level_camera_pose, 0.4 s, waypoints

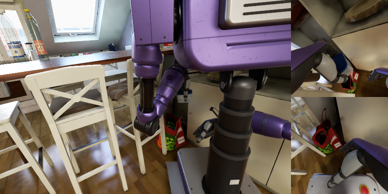R 378 782 917, -69 71 -14, 22 39 89, 168, tips 26 -19 216, 37 182 218, 7 183 219, -22 184 213, -49 181 180. L 316 457 1081, 7 100 4, -29 6 -96, 93, tips 26 -18 218, 37 -137 219, 7 -137 219, -22 -135 212, -49 -136 191. Camera 1105, -3 38 92, 100 8 0
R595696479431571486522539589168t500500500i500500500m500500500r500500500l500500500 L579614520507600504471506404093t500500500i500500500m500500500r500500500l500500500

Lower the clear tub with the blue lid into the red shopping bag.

L567638548499600509483509402078t499487499i500506499m500503500r500501500l500501500
